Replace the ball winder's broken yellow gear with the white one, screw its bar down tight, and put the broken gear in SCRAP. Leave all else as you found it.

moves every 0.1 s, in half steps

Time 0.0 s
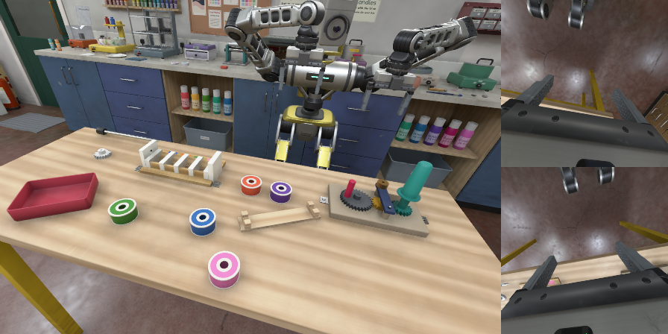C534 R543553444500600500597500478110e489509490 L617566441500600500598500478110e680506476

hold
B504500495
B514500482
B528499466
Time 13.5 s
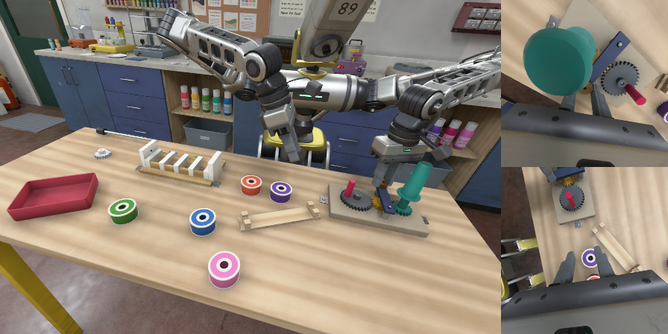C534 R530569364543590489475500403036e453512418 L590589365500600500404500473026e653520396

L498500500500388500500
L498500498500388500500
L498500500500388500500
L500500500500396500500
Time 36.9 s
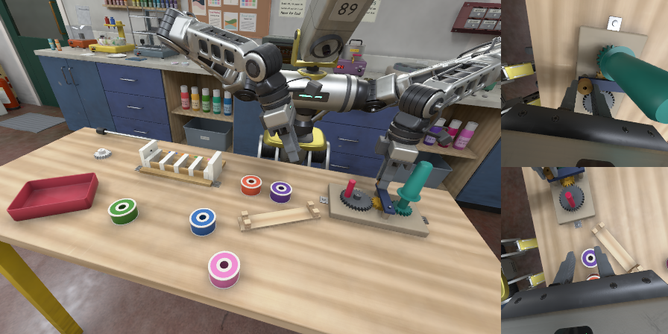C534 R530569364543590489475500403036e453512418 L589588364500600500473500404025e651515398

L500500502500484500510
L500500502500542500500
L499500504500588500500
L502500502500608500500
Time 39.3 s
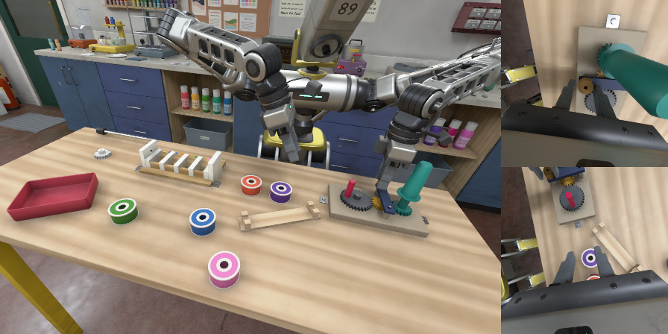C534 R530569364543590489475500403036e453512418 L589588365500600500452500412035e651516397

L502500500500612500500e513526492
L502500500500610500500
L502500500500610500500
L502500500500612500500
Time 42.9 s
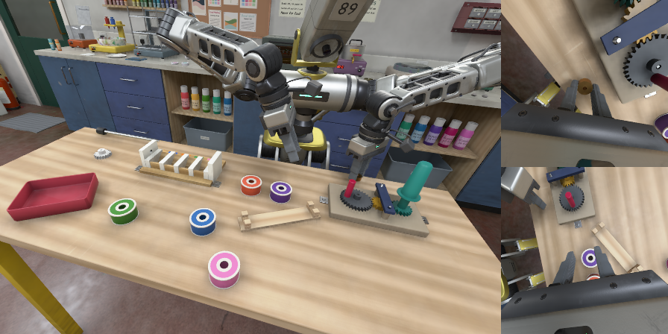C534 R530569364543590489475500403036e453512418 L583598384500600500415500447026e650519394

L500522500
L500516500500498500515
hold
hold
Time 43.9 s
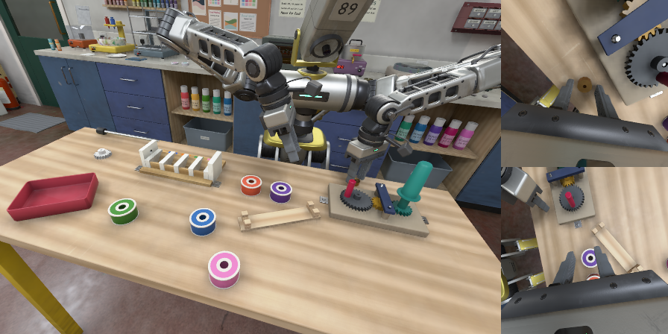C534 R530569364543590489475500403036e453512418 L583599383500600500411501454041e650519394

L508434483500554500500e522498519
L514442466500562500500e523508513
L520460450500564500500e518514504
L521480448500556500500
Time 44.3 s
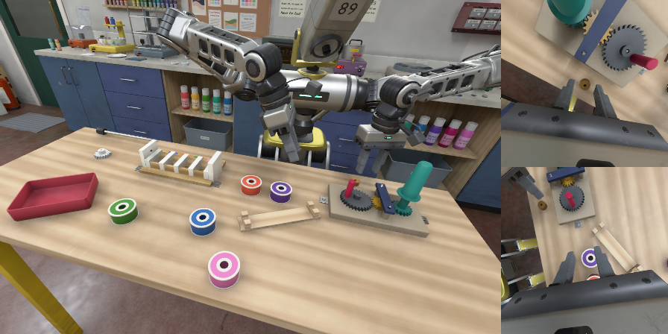C534 R530569364543590489475500403036e453512418 L586587376500600500400500496038e654520397

L518496454500546500500
L515506464500536500500
L512510471500526500500
L508516481498514500500e498504498
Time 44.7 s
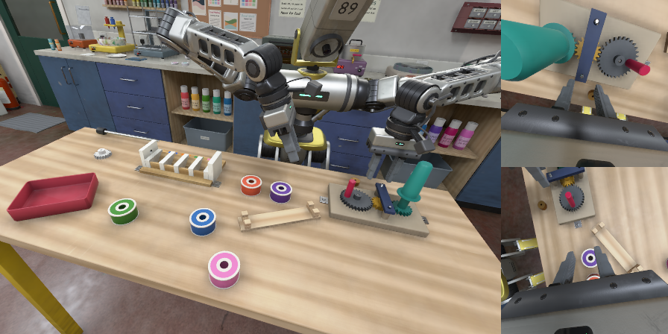C534 R530569364543590489475500403036e453512418 L589587368500600501403500524038e655523396

L506522487e494492501
L501520492
L501516496500500500463
hold
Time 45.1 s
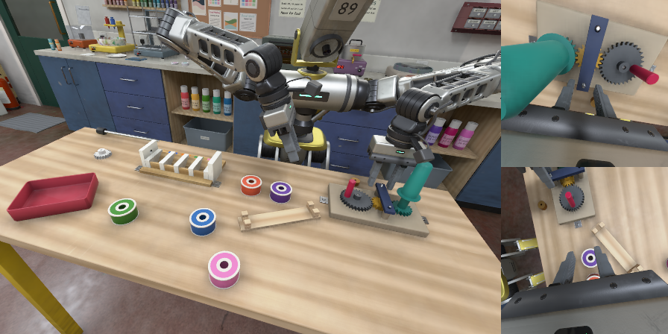C534 R530569364543590489475500403036e453512418 L590591366500600500403500526023e654522395

L500504500
hold
hold
hold
R515500496 L498498500
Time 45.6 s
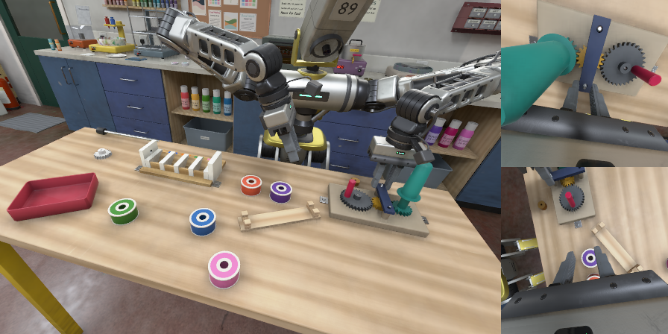C534 R530569364543590489475500403036e453512418 L590591366500600500403500526021e654522395

R531502494 L498490500
R556502491e546482474 L498482502
R574502487 L498478502
R589502485 L498478500
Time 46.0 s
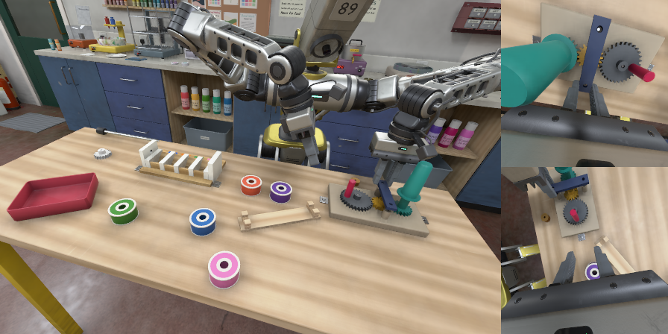C534 R544570362543590490475500403036e462509412 L590588366500600500403500526021e654521396

R593504484 L498480504
R597502484500502500500 L504486519
R597504484e587492469 L511492538
R597512484 L516492563
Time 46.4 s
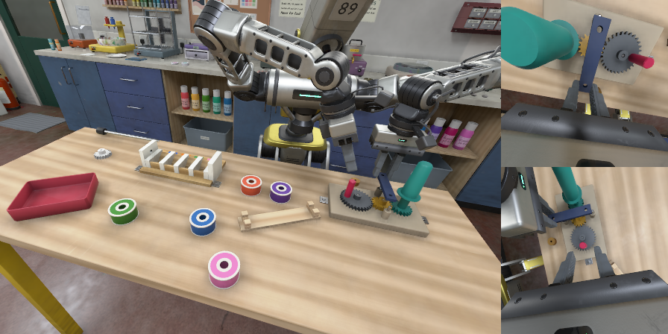C534 R565571358542590490475501403036e480507404 L591585372500600500403500526021e656520399

R593520484 L522492581
R580536486 L536494579
R566546488 L552496563
R545546492 L573502531
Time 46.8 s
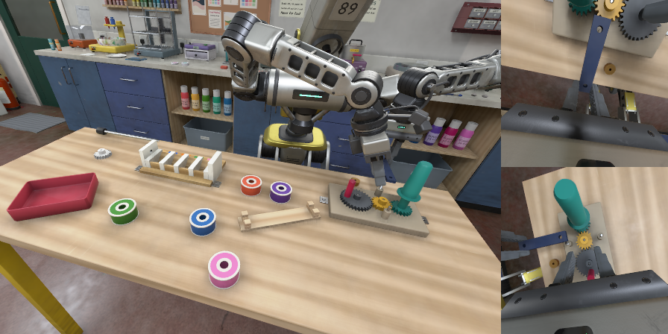C534 R581579356542590490475501403036e496512397 L600584387500600499403500526021e667523410

R527538495498502500500 L586506503
R515526496 L587508483
R508518497 L578508474
L557508477
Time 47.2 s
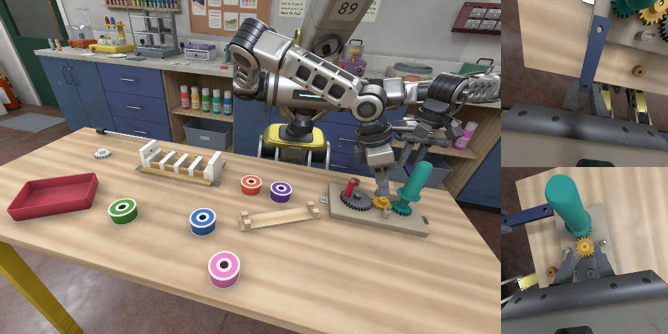C534 R584584355542590489474500403036e501515395 L618586383499600500403499526021e678537422

L537504482
L519502490
hold
hold
hold
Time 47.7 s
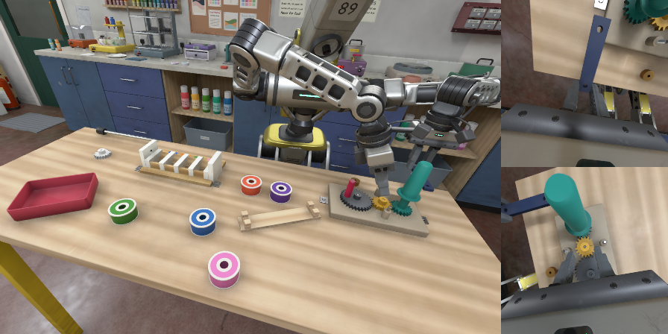C534 R584584355542590489474500403036e501515395 L621586382500600500403500526021e679540424

R506510499
R512518498
R515526496
R513526496
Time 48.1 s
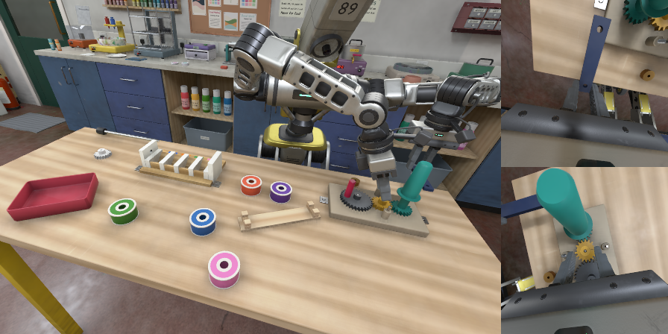C534 R587588354542590489474500403036e503517394 L621586382500600500403500526021e679540424

R508526497
R504522499
R502518500
R502512500
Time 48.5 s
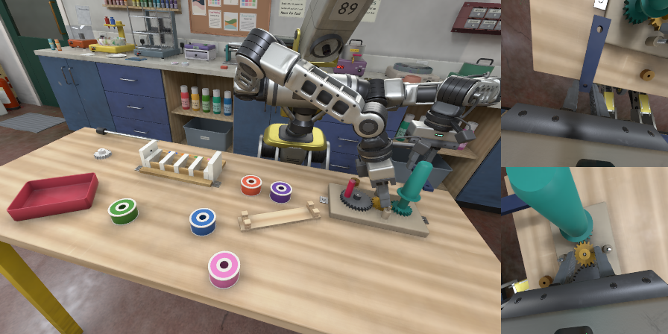C534 R588593354542590489474500403036e505519393 L621586382500600500403500526021e679540424

R502506500
R500502500
hold
R500500500500500500464
R500500500
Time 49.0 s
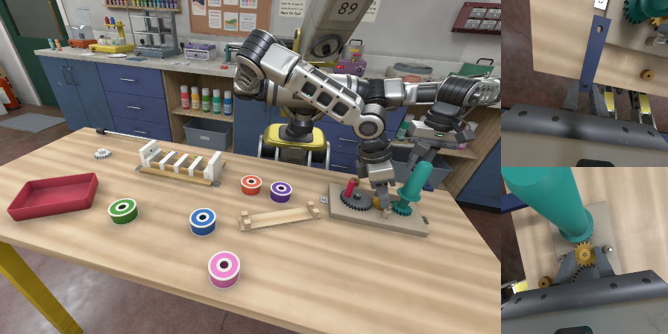C534 R588593354542590489474500403034e505520393 L621586382500600500403500526021e679540424

hold
hold
R500496500
R500490500
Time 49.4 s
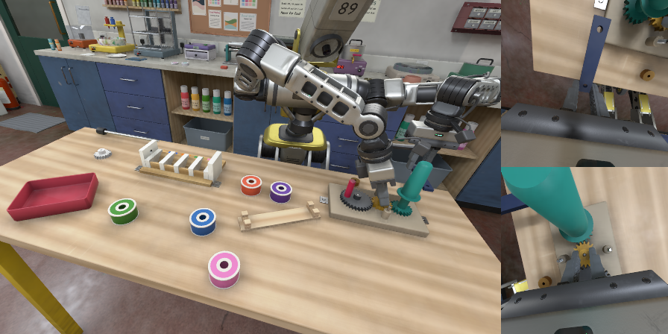C534 R588593354542590489474500403018e505520393 L621586382500600500403500526021e679540424

R500482500
R500476500
R500474500
R500476500
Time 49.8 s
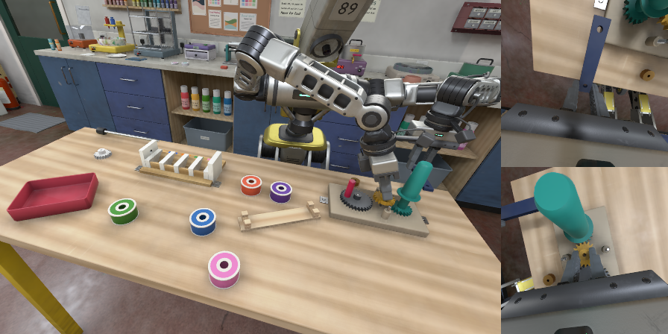C534 R588588354542590489474500403018e504518394 L621586382500600500403500526021e679540424

R494480501
R483482504
R475478507e476480511
R469472508e472476515
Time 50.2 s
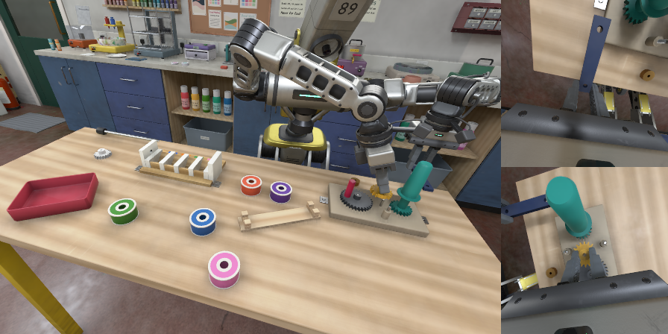C534 R584583355542590488474500403018e501515395 L621586382500600500403500526021e679540424

R469470508
R473472509
R479478505
R486484502
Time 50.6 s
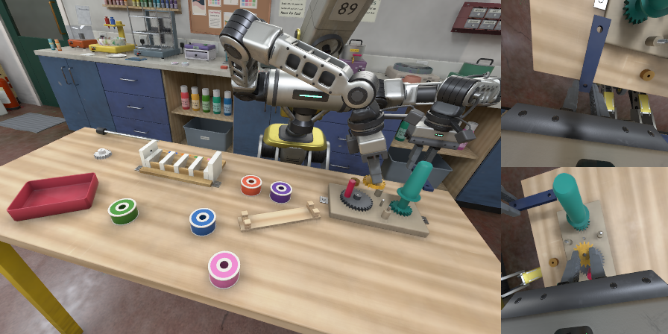C534 R579578357542590489474500403018e495511398 L621586382500600500403500526021e679540424

R492490501
R496496501
hold
hold
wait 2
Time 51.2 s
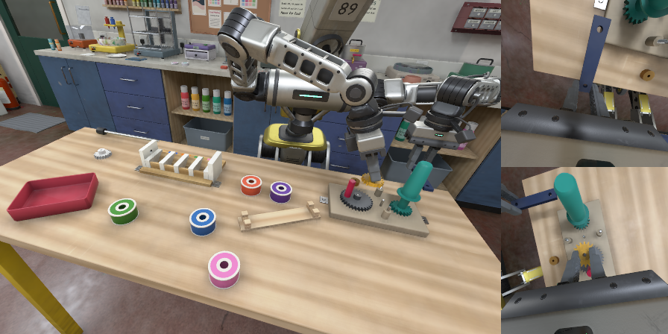C534 R578577357542590489474500403018e494510399 L621586382500600500403500526021e679540424

R488490500500502500500
R472478500500504500500
R451472502500506500500
R439476500500508500500
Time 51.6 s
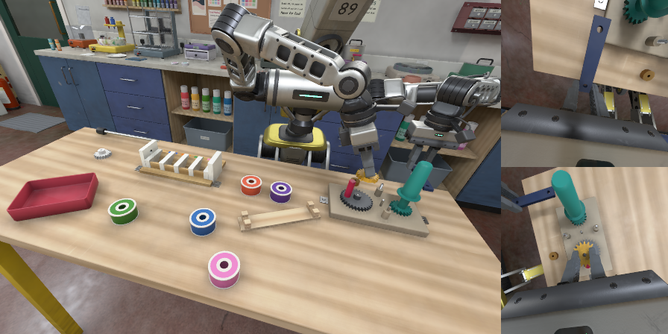C534 R572573357542590487471500404018e489508401 L621586382500600500403500526021e679540424

R446484499500510500500
R460494501502512500500
R464498501502512500500
R454500500500512500500e471486522
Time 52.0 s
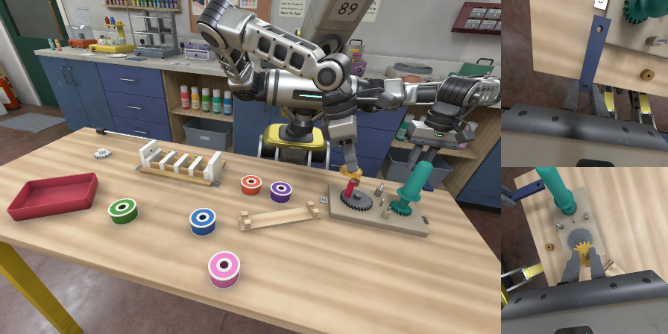C534 R562571357541590484463501407018e481506405 L621586382500600500403500526021e679540424

R432500499500514500500
R411500501500518500500
R397500501500520500500
R393500502500520502500
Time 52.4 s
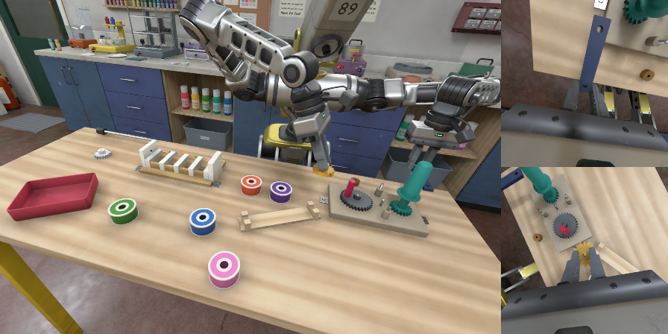C534 R543571357539590479452500412018e468504413 L621586382500600500403500526021e679540424

R391502502502520502500
R393500502502520500500e423524547
R393500502500520500500e416546542
R391502502500520502500e416558542
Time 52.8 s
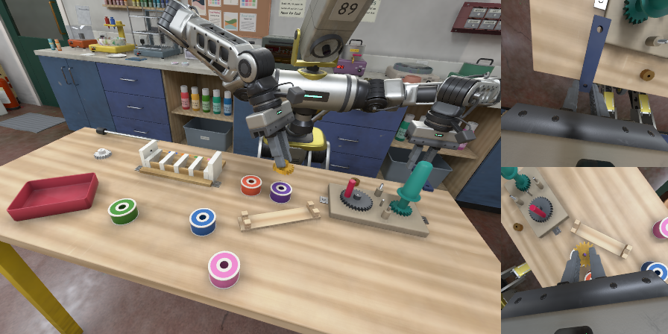C534 R520571357535590473439500421018e450510423 L621586382500600500403500526021e679540424

R391502500500520502500e426560543
R391500500500520500500e437556548
R391500502502522500500e449548552
R391500502502522502500e455550549
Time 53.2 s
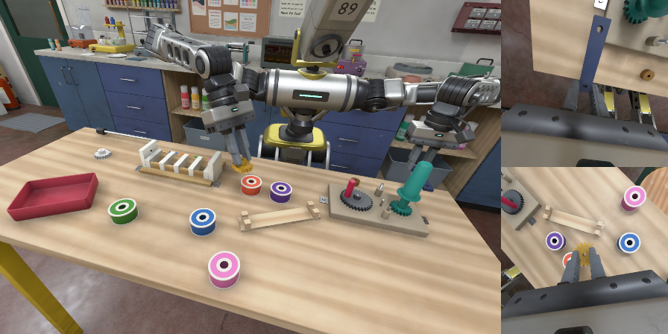C534 R496571358531590468427501431018e436522434 L621586382500600500403500526021e679540424

R391500502500520502500
R391500502500520500500
R391500502500520500500
R391500500500520502500
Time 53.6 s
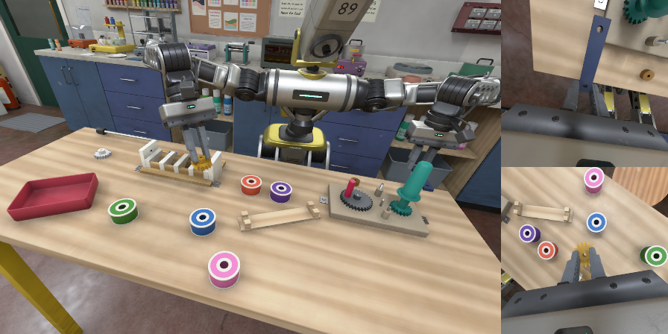C534 R472571358525590464418501443018e429532444 L621586382500600500403500526021e679540424

R391500500500520502500
R391500502500522500500
R391500502500522500500
R391500502500520500500
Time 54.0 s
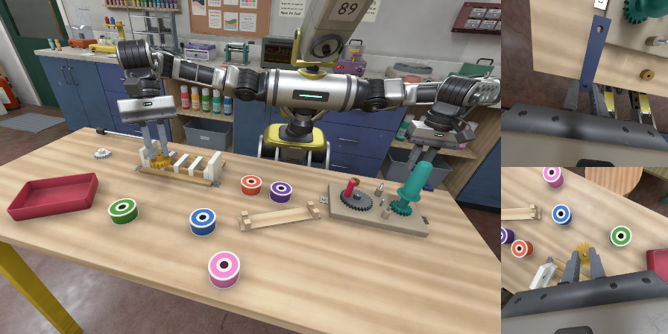C534 R448571359520590460410501457018e426539450 L621586382500600500403500526021e679540424

R391500502502520502500
R393500502500520502500
R395502503500520502500
R397502503500520500500
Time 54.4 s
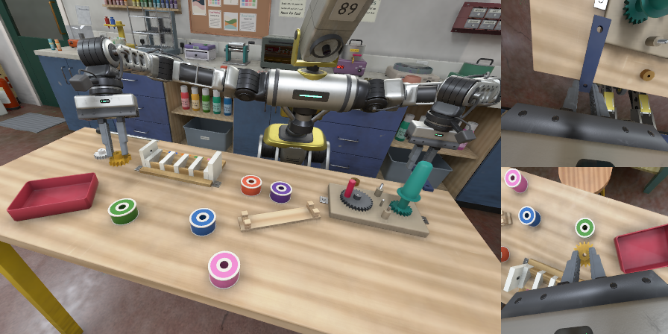C534 R424571359513590458404500471018e426541451 L621586382500600500403500526021e679540424

R417500501500516500500
R437498500500514502500
R456498500500516502500
R464502501500518500500
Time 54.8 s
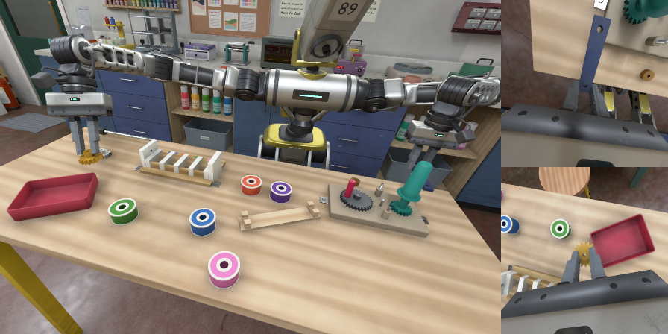C534 R409571360508590457401500483018e426541450 L621586382500600500403500526021e679540424

R454510500500512500500e503492494
R441520501
R435536502
R439550502
